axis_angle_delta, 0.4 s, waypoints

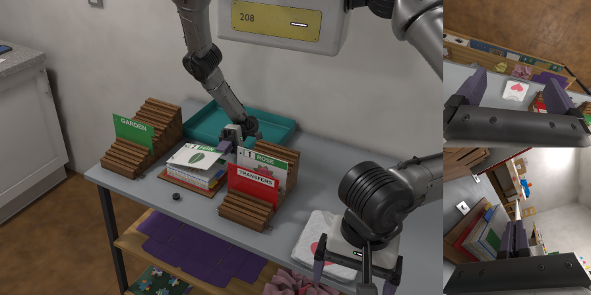R -78 -202 95, 99 -12 -4, 1 -19 98, 2. L 536 290 387, 0 0 -100, 0 -100 0, 94. Base. Camera 1016 275 943, -75 -33 -57, -40 92 0

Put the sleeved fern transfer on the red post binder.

right position: 0.0 -0.1 0.0; rotation: 0.98 -0.18 0.02 2.8; gripper: 0.0
left position: 0.0 0.0 0.0
base: 0.0 0.0 0.0
